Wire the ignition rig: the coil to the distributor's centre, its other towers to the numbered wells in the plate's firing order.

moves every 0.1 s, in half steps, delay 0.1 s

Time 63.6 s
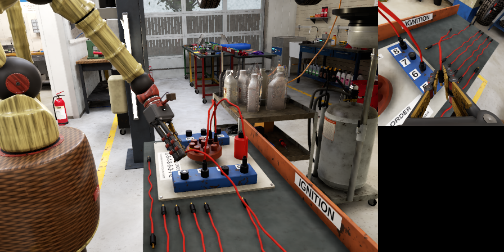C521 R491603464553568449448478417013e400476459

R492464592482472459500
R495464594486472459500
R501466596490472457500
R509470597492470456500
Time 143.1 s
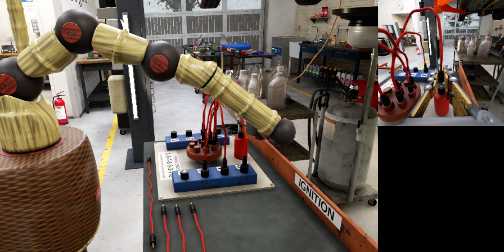C521 R552599514475519595597498526014e480528446

R496508504
R498506500
R498508498
R498512496500502500500
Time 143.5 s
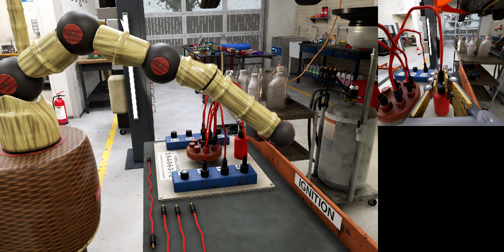C521 R552600515475518595597498526014e480530446

hold
R498512498
hold
hold
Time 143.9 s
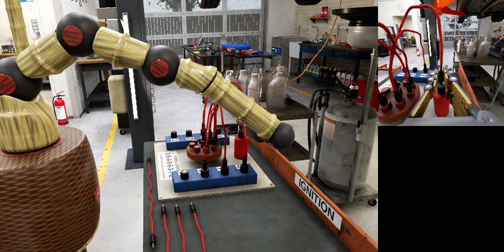C521 R552600515475517595597498525014e481531446

hold
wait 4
R496500498
R496490498
R496488498
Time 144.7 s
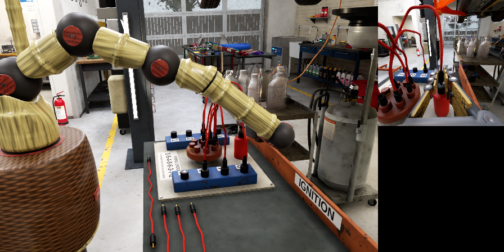C521 R552600515476518595597498525014e481530446

hold
hold
Re504524502
hold
